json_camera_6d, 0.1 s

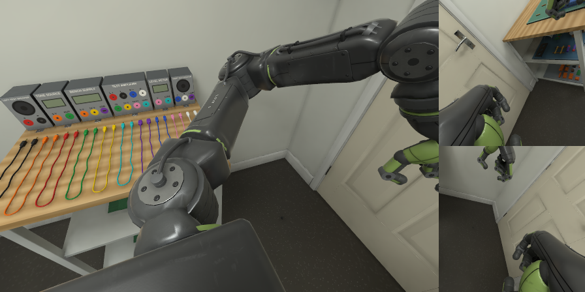R 394 254 66, 1 74 68, 34 -64 69, 18, tips 17 24 106, 17 70 108, 7 44 74, -10 40 66, -21 39 59. L 312 65 283, 0 74 67, -96 -18 19, 25, tips 16 -19 106, 16 -75 108, 6 -44 75, -10 -40 66, -21 -39 60. Base. Head 70 42. Camera 1205, 0 -74 -67
{"right": {"position": [0.394, 0.254, 0.066], "rotation": [-0.940, -0.225, 0.256, 0.340, -0.637, 0.692], "gripper": 0.018, "thumb": [0.017, 0.024, 0.106], "index": [0.017, 0.070, 0.108], "middle": [0.007, 0.044, 0.074], "ring": [-0.010, 0.040, 0.066], "little": [-0.021, 0.039, 0.059]}, "left": {"position": [0.312, 0.065, 0.283], "rotation": [-0.263, 0.645, -0.718, -0.965, -0.179, 0.193], "gripper": 0.025, "thumb": [0.016, -0.019, 0.106], "index": [0.016, -0.075, 0.108], "middle": [0.006, -0.044, 0.075], "ring": [-0.010, -0.040, 0.066], "little": [-0.021, -0.039, 0.060]}, "base": [0.000, 0.000, 0.000], "head": [1.219, 0.732]}

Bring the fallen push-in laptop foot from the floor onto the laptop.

{"right": {"position": [0.394, 0.254, 0.066], "rotation": [-0.940, -0.226, 0.255, 0.340, -0.638, 0.691], "gripper": 0.018, "thumb": [0.017, 0.024, 0.106], "index": [0.017, 0.070, 0.108], "middle": [0.007, 0.044, 0.074], "ring": [-0.010, 0.040, 0.065], "little": [-0.021, 0.039, 0.059]}, "left": {"position": [0.311, 0.066, 0.282], "rotation": [-0.263, 0.646, -0.716, -0.965, -0.180, 0.192], "gripper": 0.026, "thumb": [0.017, -0.019, 0.107], "index": [0.016, -0.074, 0.108], "middle": [0.006, -0.044, 0.075], "ring": [-0.010, -0.040, 0.066], "little": [-0.022, -0.039, 0.059]}, "base": [-0.003, 0.025, -0.002], "head": [1.216, 0.733]}
